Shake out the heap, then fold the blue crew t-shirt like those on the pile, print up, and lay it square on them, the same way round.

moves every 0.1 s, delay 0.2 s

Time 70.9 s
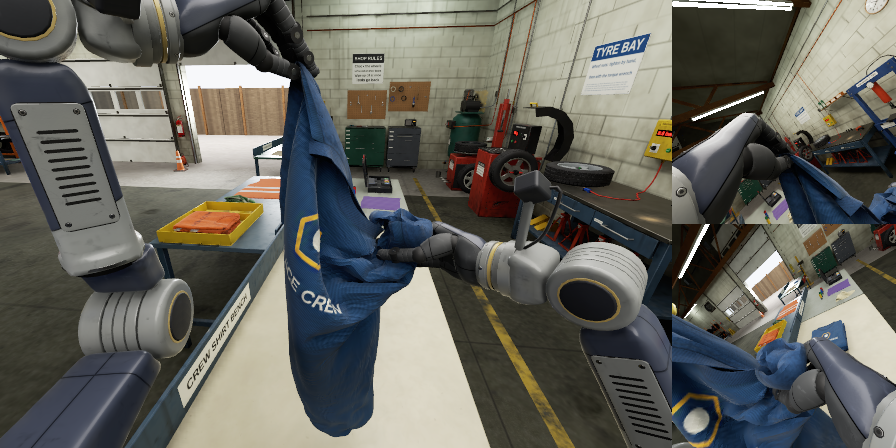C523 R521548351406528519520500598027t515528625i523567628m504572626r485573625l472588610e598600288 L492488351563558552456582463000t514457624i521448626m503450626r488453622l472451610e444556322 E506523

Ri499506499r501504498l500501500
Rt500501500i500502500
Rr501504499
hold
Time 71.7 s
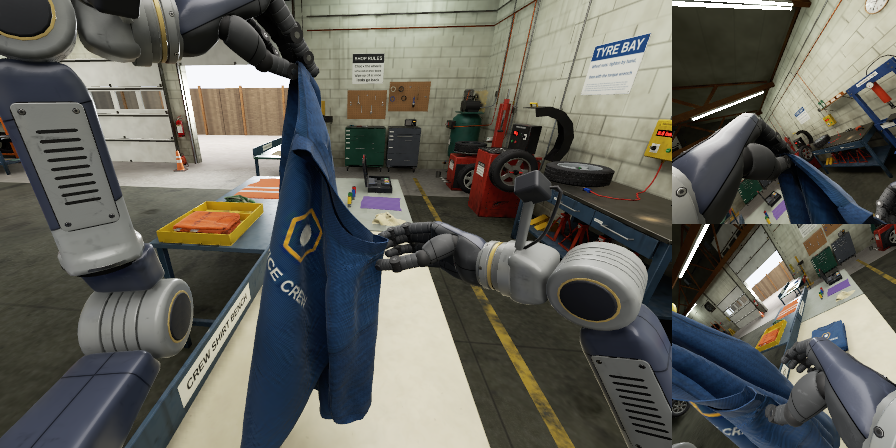C523 R521548351406529519520500598065t515507624i521587625m504587625r487588621l472589609e598600288 L492488351563558552456582463000t514458624i521448626m503450626r488453622l472451610e444556322 E506523

R509501498e506502494
R519503498500500501500
R527507498
R530510497
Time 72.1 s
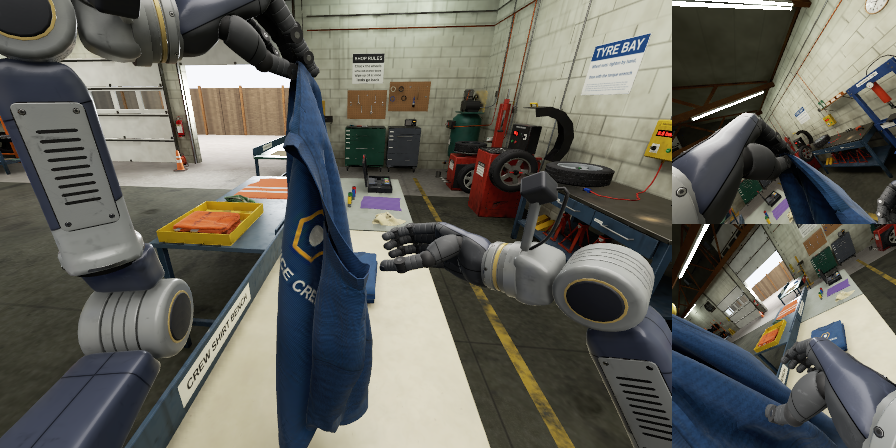C523 R524549351406528519520500598065t515507624i521587625m504587625r487588621l472589609e600600287 L492488351563558552456582463000t514458624i521448626m503450626r488453622l472451610e444556322 E506523

R529514498
R525517499500501500500
R520521500
R516524501
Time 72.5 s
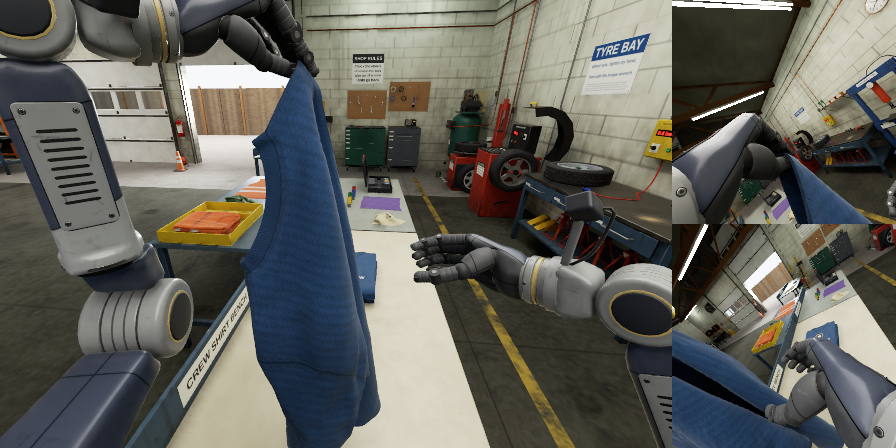C523 R536554350406527519520500598065t515507624i521587625m504587625r487588621l472589609e602606280 L492488351563558552456582463000t514458624i521448626m503450626r488453622l472451610e444556322 E506523

R512523501e497515485
R507518500e498511488
R503510499
hold
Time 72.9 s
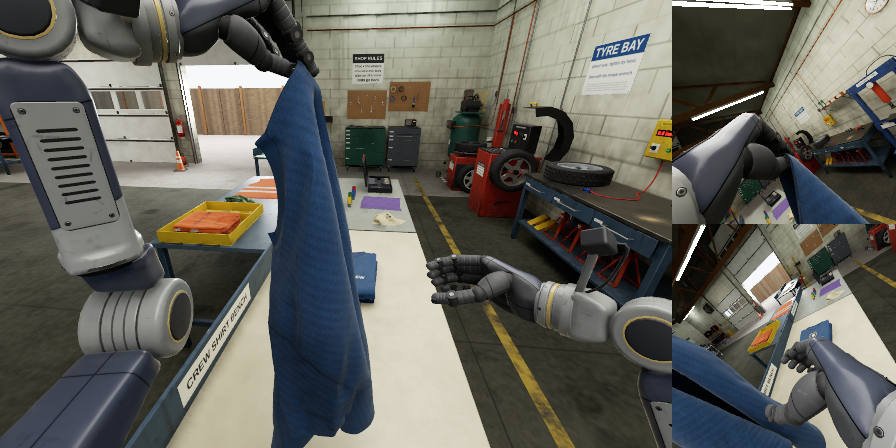C523 R543564351406527520521500598065t515507624i521587625m504587625r487588621l472589609e601614272 L492488351563558552456582463000t514458624i521448626m503450626r488453622l472451610e444556322 E506523

hold
R499499499
hold
hold
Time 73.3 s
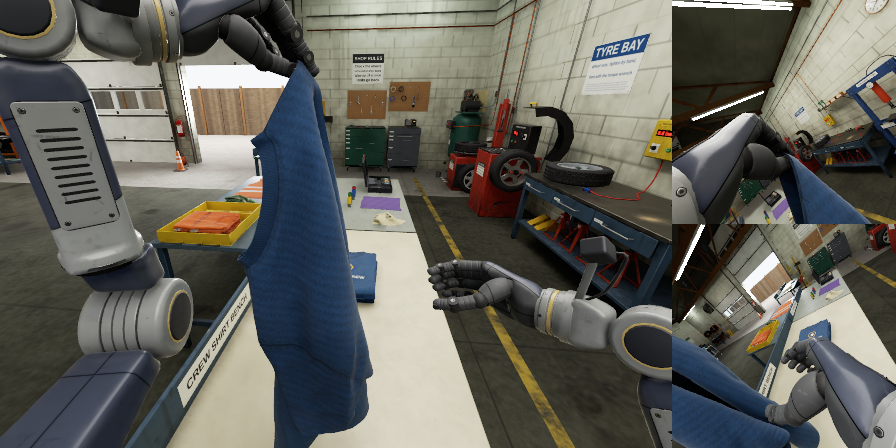C523 R544566351406527520521500598065t515507624i521587625m504587625r487588621l472589609e600616270 L492488351563558552456582463000t514458624i521448626m503450626r488453622l472451610e444556322 E506523

hold
hold
hold
hold
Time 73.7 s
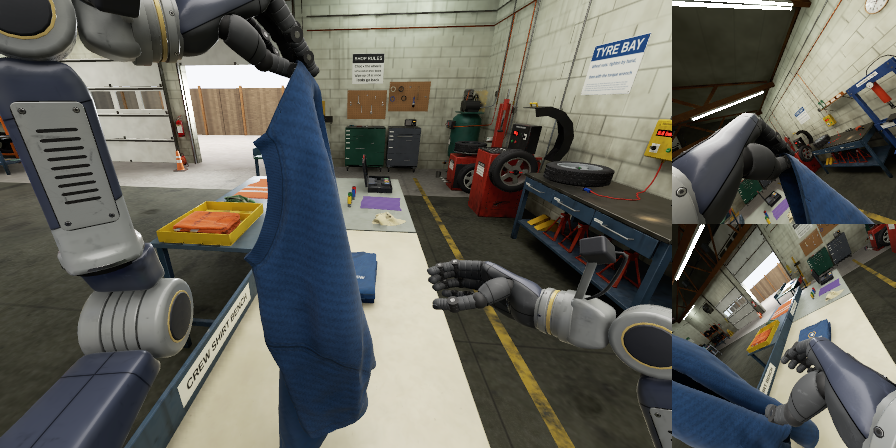C523 R544566351406528520521500598065t515507624i521587625m504587625r487588621l472589609e600616271 L492488351563558552456582463000t514458624i521448626m503450626r488453622l472451610e444556322 E506523

hold
hold
hold
hold
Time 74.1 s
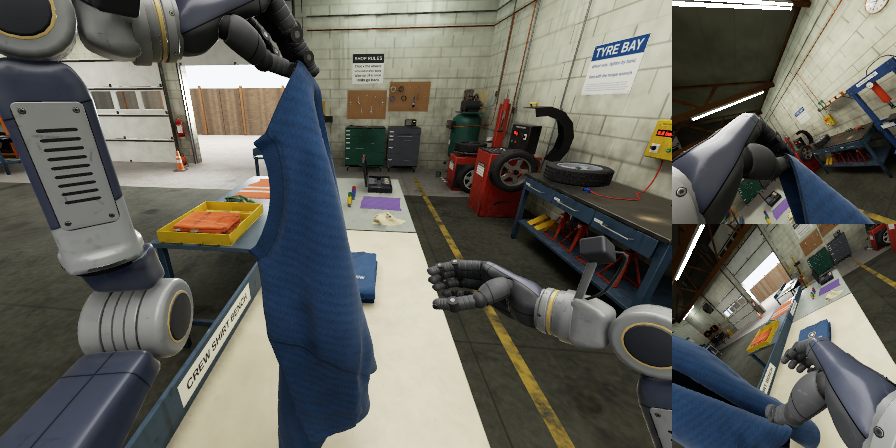C523 R544566351406528520521500598065t515507624i521587625m504587625r487588621l472589609e600616271 L492488351563558552456582463000t514457624i521448626m503450626r488453622l472451610e444556322 E506523

hold
hold
hold
hold
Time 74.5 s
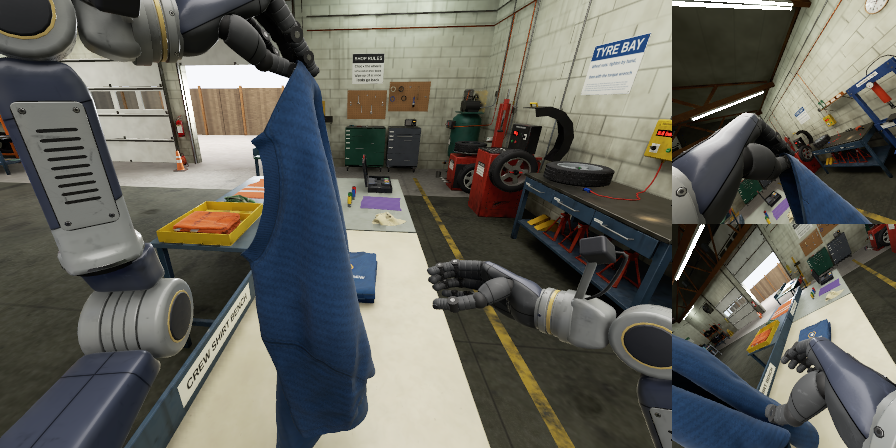C523 R544566351406528520521500598065t515507624i521587625m504587625r487588621l472589609e600616271 L492488351563558552456582463000t514457624i521448626m503450626r488453622l472451610e444556322 E506523

hold
hold
hold
hold
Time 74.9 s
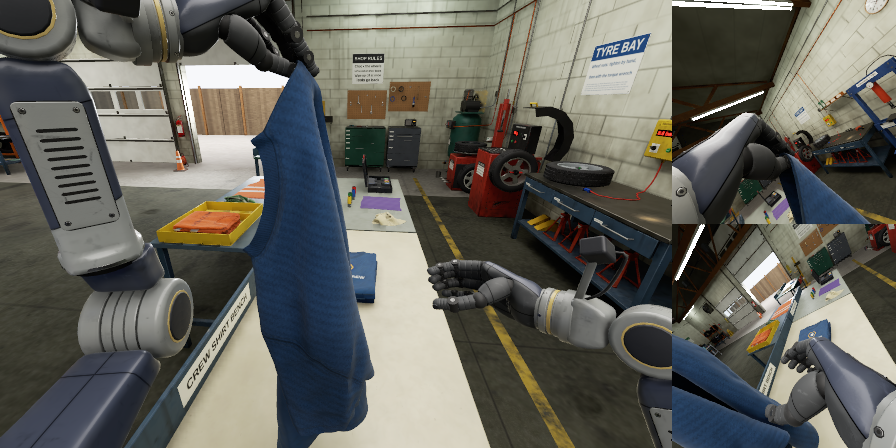C523 R544566351406528520521500598065t515507624i521587625m504587625r487588621l472589609e600616271 L492488351563558552456582463000t514457624i521448626m503450626r488453622l472451610e444556322 E506523

hold
hold
hold
hold
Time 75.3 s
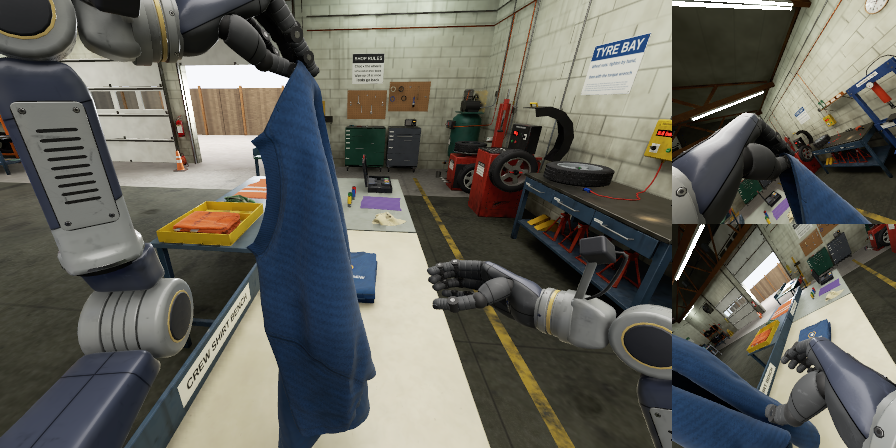C523 R544566351406528520521500598065t515507624i521587625m504587625r487588621l472589609e600616271 L492488351563558552456582463000t514457624i521448626m503450626r488453622l472451610e444556322 E506523

hold
hold
hold
hold
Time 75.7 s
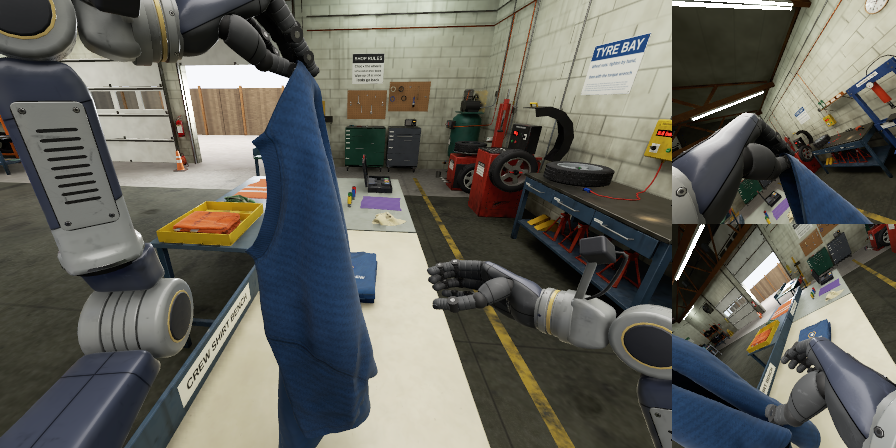C523 R544566351406528520521500598065t515507624i521587625m504587625r487588621l472589609e600616271 L492488351563558552456582463000t514457624i521448626m503450626r488453622l472451610e444556322 E506523

hold
hold
hold
hold
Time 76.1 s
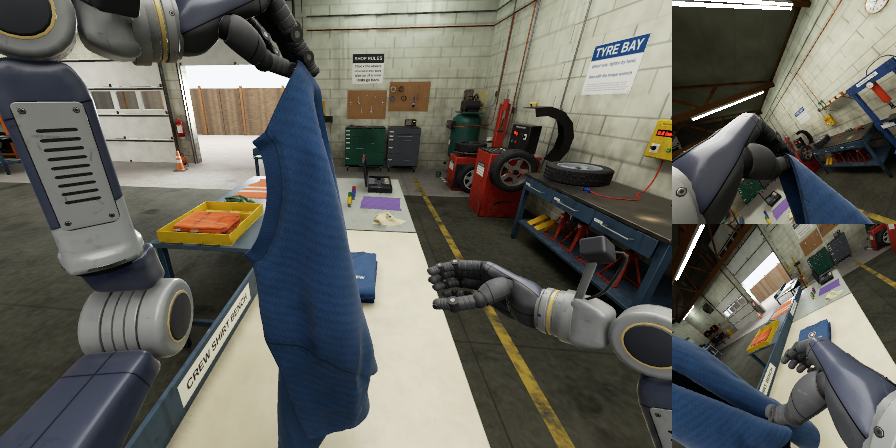C523 R544566351406528520521500598065t515507624i521587625m504587625r487588621l472589609e600616271 L492488351563558552456582463000t514457624i521448626m503450626r488453622l472451610e444556322 E506523

hold
hold
hold
hold
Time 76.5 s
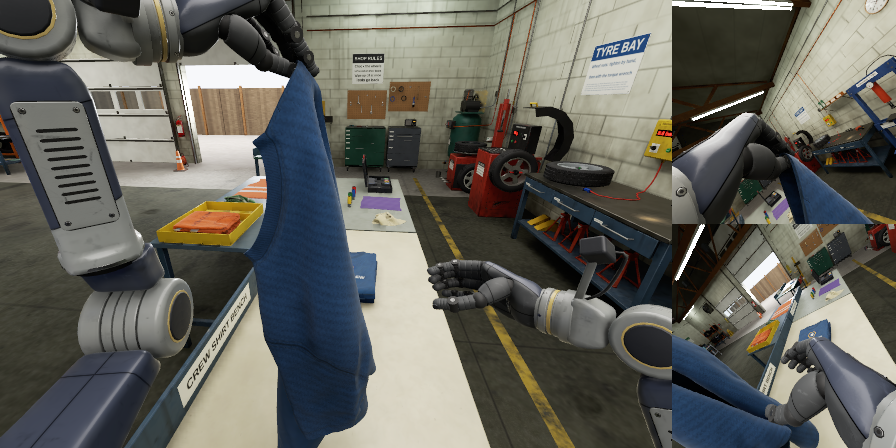C523 R544566351406528520521500598065t515507624i521587625m504587625r487588621l472589609e600616271 L492488351563558552456582463000t514457624i521448626m503450626r488453622l472451610e444556322 E506523

hold
hold
hold
hold
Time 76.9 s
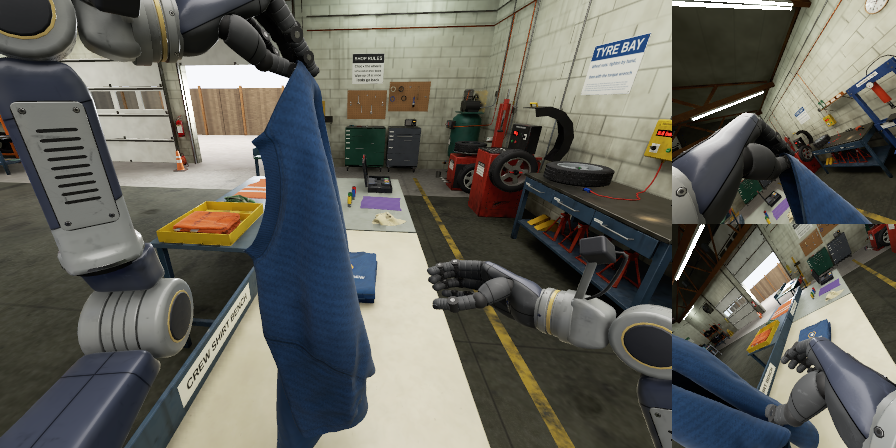C523 R544566351406528520521500598065t515507624i521587625m504587625r487588621l472589609e600616271 L492488351563558552456582463000t514457624i521448626m503450626r488453622l472451610e444556322 E506523

hold
hold
hold
hold
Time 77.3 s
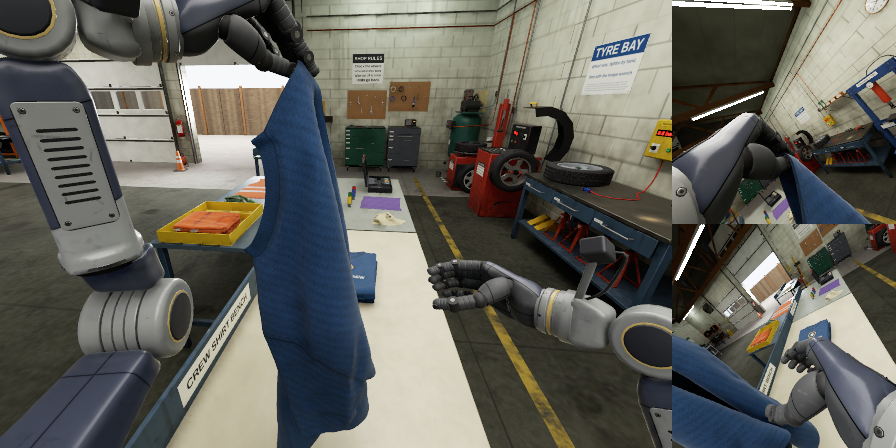C523 R544566351406528520521500598065t515507624i521587625m504587625r487588621l472589609e600616271 L492488351563558552456582463000t514457624i521448626m503450626r488453622l472451610e444556322 E506523

hold
Rt500502500i500498500m500499500r500499500
R500500496500501500500t500506500i500494500m500491500r500495500l500492500 L501499500501498500500
R501501494500503500500m500490500l500490500 L503499503502495499500
R501502492500506499500t500505500i500494500m500495500r500495500l500497499 L505500506502491499500
R501503490499507499500t500504500i500495500m500497500r500495500l500498499 L507500508502489499500
R501503489499507500500t500504500i500496500r500495500 L507499508502488498500
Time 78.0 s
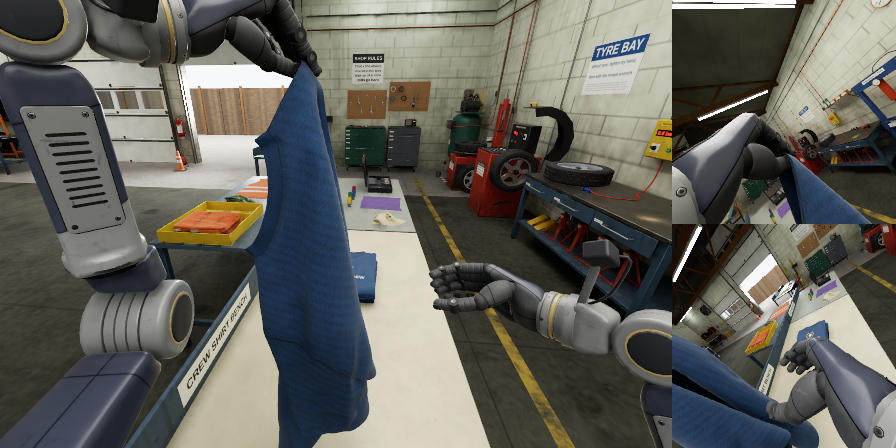C523 R544566350407528523524500597054t515512624i521582625m504579625r487583621l472580610e600617270 L493488352561556556458583462000t514458624i521448626m503450626r488453622l472451610e444556322 E506523

R501503490500507500500i500498500 L507499508502488498500
R500503490500507499500t501514498i500493499m500495499 L507499507502488499500
R500502490500507499500t500503500i500498500m500499500 L506500507502489499500
R500502491500508499500t500498500i500501500m500501500 L506499506503489498500
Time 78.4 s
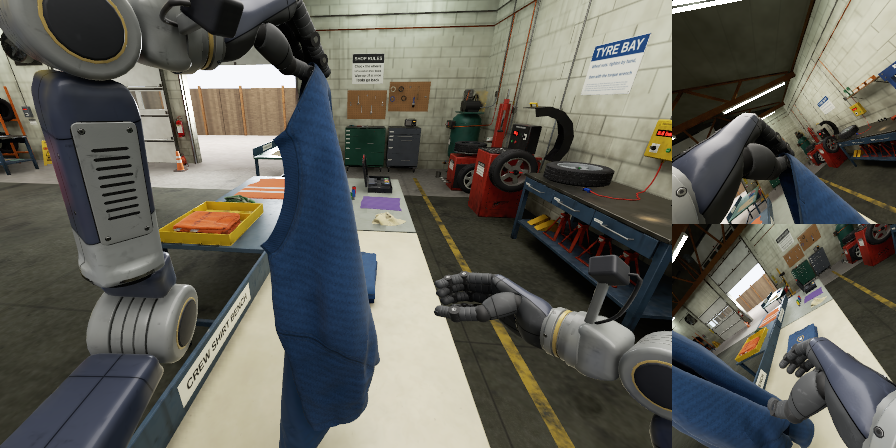C523 R545568347410528533535501594046t515516624i521577625m504577625r487578621l472579609e599620266 L496488357550554568467584458000t515457624i521448626m503450626r488453622l472451610e445557322 E506523

R500502492500508499500i500503501 L506499507503488498500
R499503492500507500500 L506500506502488499500
R499503492500507500500 L506500505502488499500
R498503492499507499500 L506499505502488499500
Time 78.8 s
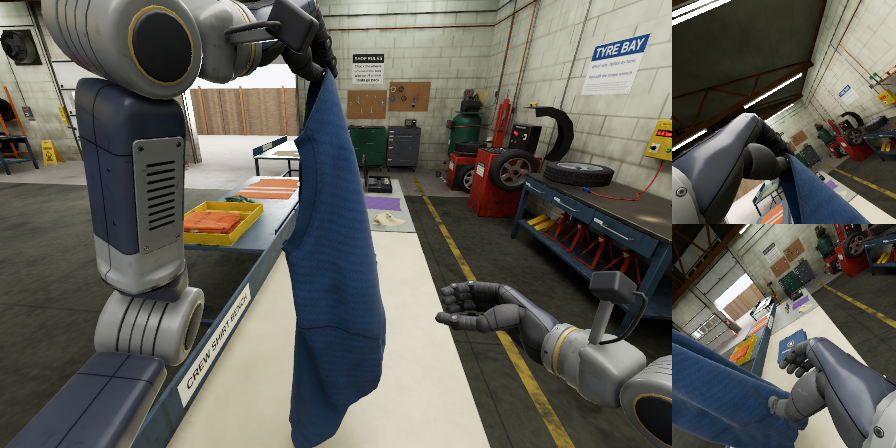C523 R545569344415530543546500589045t515517624i521577625m504577625r487578621l472579609e597622264 L499488362539550577477586455000t515457624i521448626m503451626r488453622l472451610e447557322 E506523

R498502492499507499500 L506499505502488499500
R498502493500507500500e498502498 L506500504502488499500
R498503494500507500500 L505500504502488499500
R497502494500506500500 L505499504502488500500
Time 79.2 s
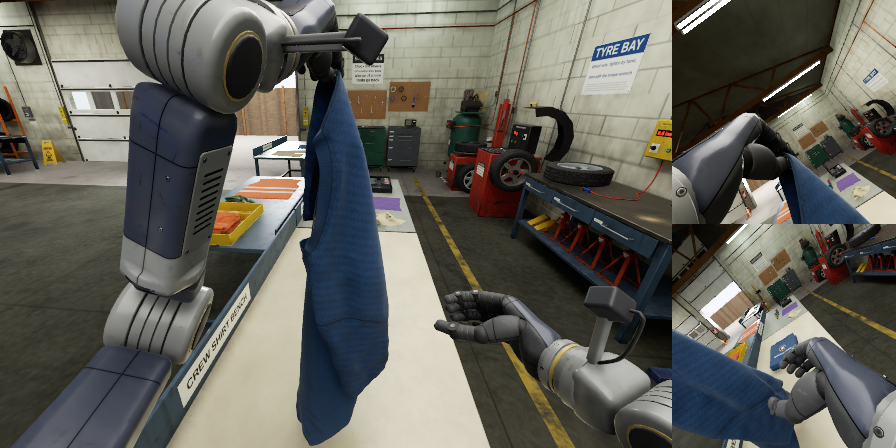C523 R545571341420530552555501583045t515517624i521577626m504577625r487578621l472579609e595624263 L501488365525548584486588454000t515457624i521448626m503451626r488453622l472451610e450556322 E506523

R496502494500506500500 L505499503503488500500
R495503494500506499500 L505500503502489500500
R494503493500506499500 L504500504502489500500
R494503493500507500500 L504499503502488500500
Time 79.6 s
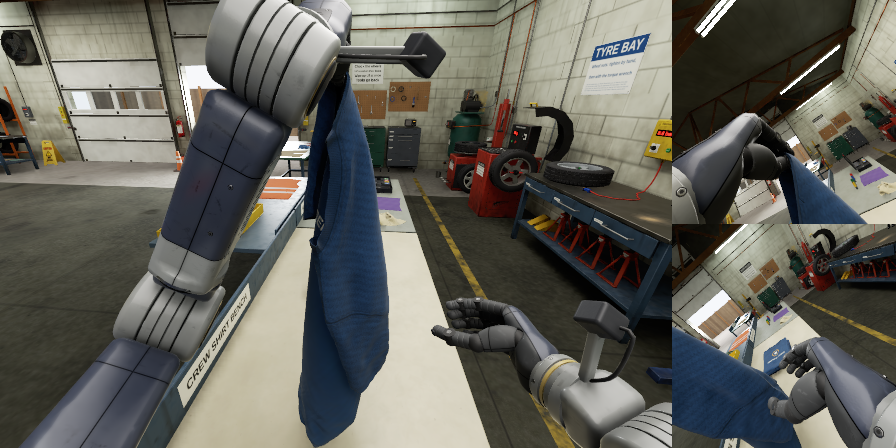C523 R544572339426530560563501578045t515517624i521577626m504577625r487578621l472579609e593626262 L503488367509545589495590456000t515457624i521448626m503451626r488453622l472451610e454553322 E506523

R494502494500507500500 L504499503502488500500e508492498
R493502494500506500500 L505499503502488500500e509491497
R492503494500506500500 L504500503502488500500
R492503494500506500500 L504500502502488500500
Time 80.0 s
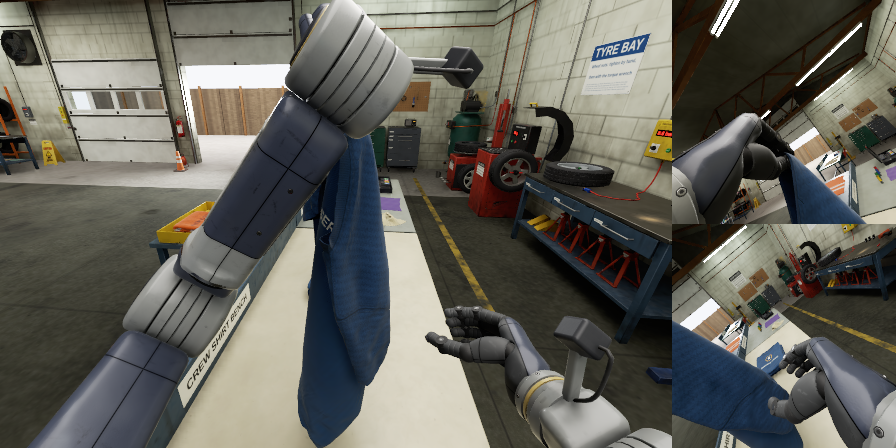C523 R542574337433531568571501570045t515517624i521577626m504577625r487578621l472579609e589627265 L505488370491542590503591458000t515457624i521448626m503451625r488453622l472451610e459549321 E506523

R492502494500506500500 L504499502502488500500
R491502494500507500500 L504499501502488500500
R491502494500506500500 L503499500502489500500
R492502495500505500500 L502499500502491500500
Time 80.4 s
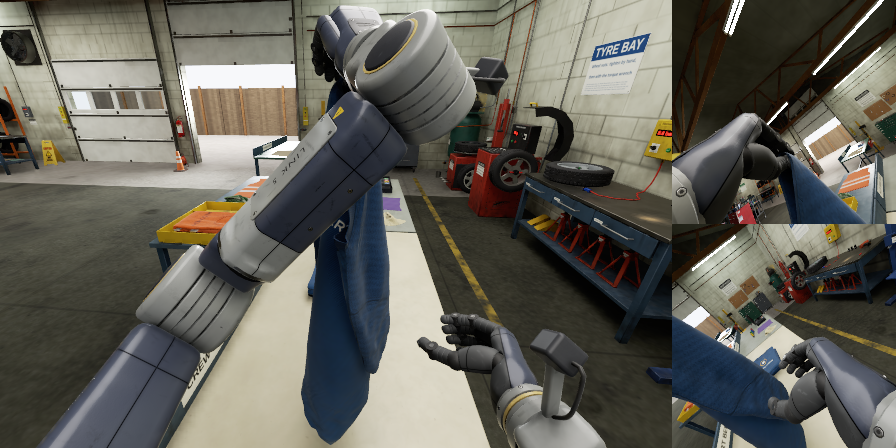C523 R539575335439530573577501564045t515517624i521577626m504577625r487578621l472579609e587627267 L507488371476540589510592462000t515457624i521448626m503451625r488453622l472451610e464547319 E506523

R493501497500504500500 L501500500501493500500
L500500500501496500500
L499499499
hold
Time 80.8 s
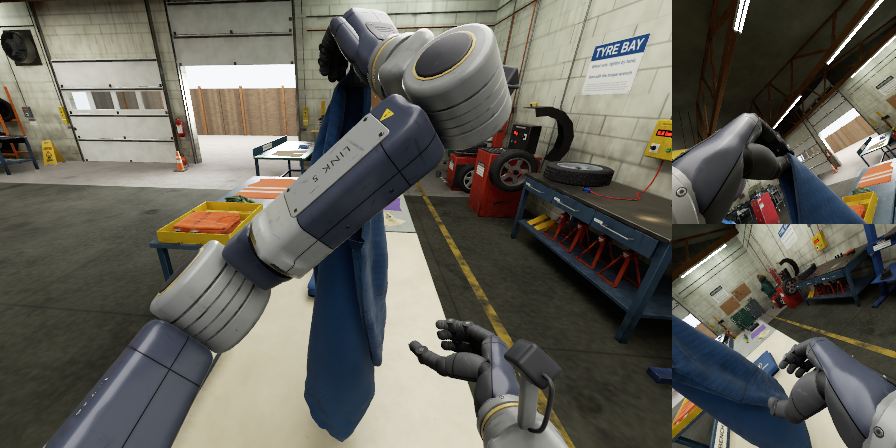C523 R537576334445530577581501558045t515517624i521577626m504577625r487578621l472579609e584626272 L508488372465538586514593465000t515457624i521447626m503451625r488453622l472451610e469544317 E506523

R499499498
hold
L499499498
hold
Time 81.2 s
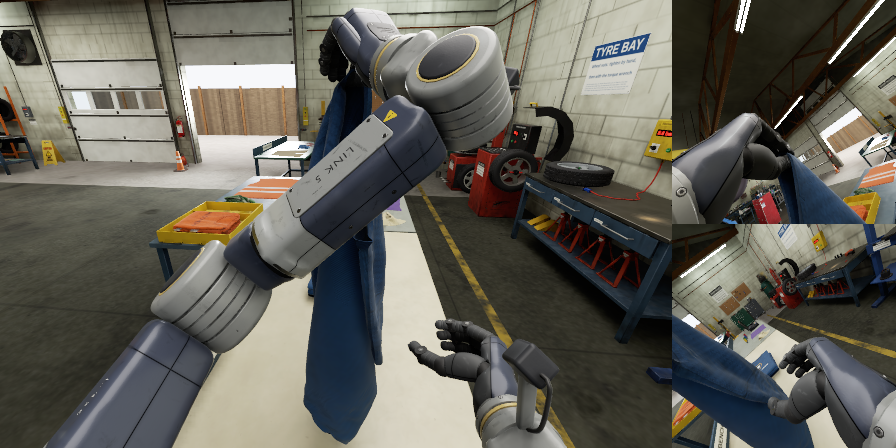C523 R537576334445530577582501558045t515517624i521577626m504577625r487578621l472579609e584626272 L508488372465537586514593465000t515457624i521447626m503451625r488453622l472451610e469544317 E506523

R498499499 L498499498
hold
hold
hold
